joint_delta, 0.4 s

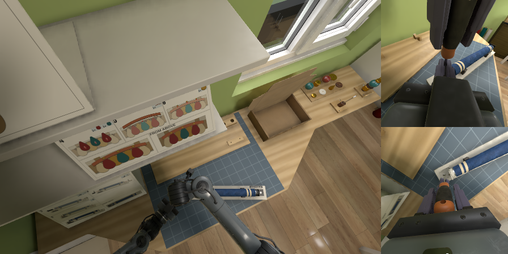R joints -8 0 -42 99 -63 -96 -60, 211 39 168, 0 0 -100, -27 -96 0, 44. L joints -25 24 -49 77 14 34 5, 210 42 99, 72 -66 -21, -67 -74 -1, 6. Torso joints 722. Base. Head 0 69. Camera 216 0 989, 36 0 -93, 0 -100 0

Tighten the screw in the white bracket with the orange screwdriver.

R497483521491436493269500 L499502500504500499500501 T499 E499500
